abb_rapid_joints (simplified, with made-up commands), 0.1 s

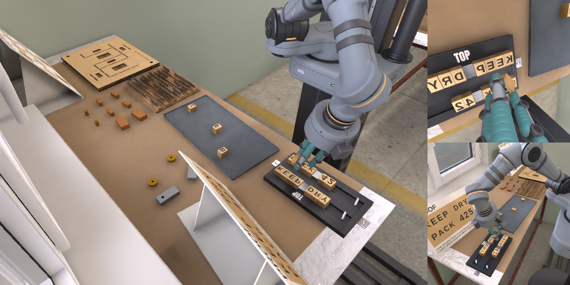R joints 29 -83 43 87 -28 80 4, 412 182 880, -10 -29 -95, 51 -83 20, 31. Torso joints 719. Base. Camera 948 442 1474, -48 -55 -69, -74 68 -3
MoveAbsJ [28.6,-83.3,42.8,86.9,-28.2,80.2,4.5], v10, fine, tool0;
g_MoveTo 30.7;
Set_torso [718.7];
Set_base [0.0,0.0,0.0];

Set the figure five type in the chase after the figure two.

MoveAbsJ [13.6,-73.9,48.7,78.4,-33.2,92.1,-0.6], v600, fine, tool0;
g_MoveTo 26.0;
Set_base [0.0,0.1,0.0];
